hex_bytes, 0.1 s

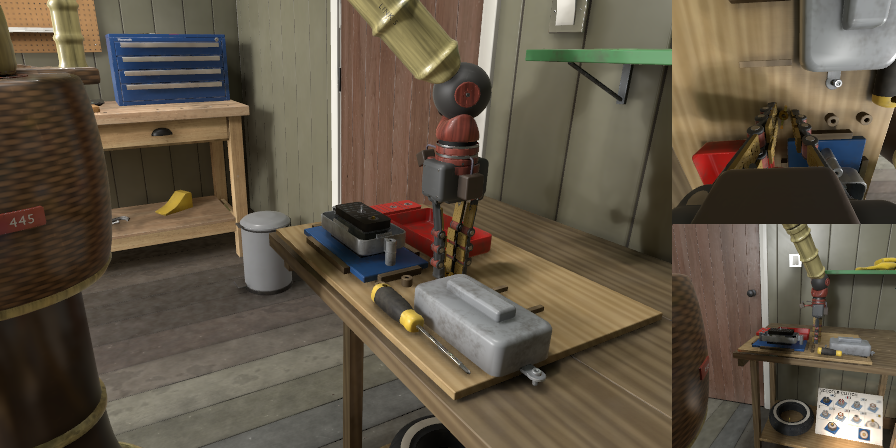R 183 341 727, 0 100 1, -89 1 -45, 21. Base. Camera 377, 0 34 94, 100 0 0

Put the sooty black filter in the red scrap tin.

800800800800800800C6C800800800
